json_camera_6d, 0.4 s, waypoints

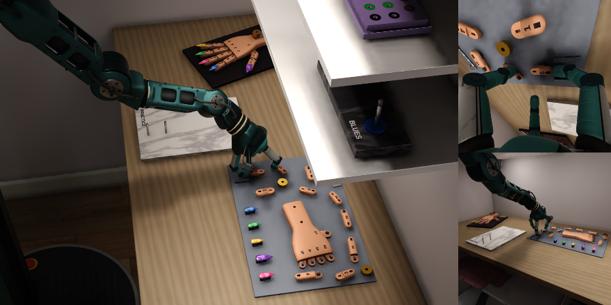R 80 28 1850, 27 55 79, -84 -27 47, 70, tips 0 -43 151, 38 22 151, -38 22 151. Base. Camera 1389, 0 -70 -72
{"arm": {"position": [0.080, 0.028, 1.850], "rotation": [-0.475, 0.789, -0.390, -0.838, -0.270, 0.474], "gripper": 0.070, "thumb": [0.000, -0.043, 0.151], "index": [0.038, 0.022, 0.151], "middle": [-0.038, 0.022, 0.151]}, "base": [0.000, 0.000, 0.000]}

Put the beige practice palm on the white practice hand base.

{"arm": {"position": [0.071, 0.023, 1.837], "rotation": [-0.465, 0.789, -0.401, -0.846, -0.262, 0.464], "gripper": 0.054, "thumb": [0.000, -0.034, 0.139], "index": [0.029, 0.016, 0.138], "middle": [-0.029, 0.016, 0.138]}, "base": [0.000, 0.000, 0.000]}
